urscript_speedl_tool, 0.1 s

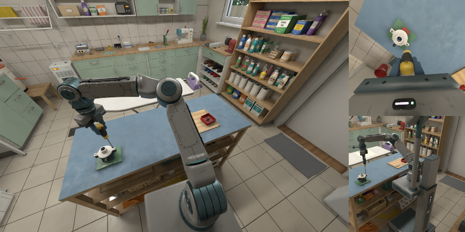R -366 452 369, 4 100 -4, 34 3 94, 31. Base. Head -18 44. Camera 709, 0 70 72, 100 0 0

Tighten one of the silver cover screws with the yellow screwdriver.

speedl(in_tool([-0.004, 0.006, 0.028, 0.00, 0.00, 0.00]), a=5)
rq_move(205)
set_base([0.000, 0.000, 0.00])
set_head([0.00, 0.00])
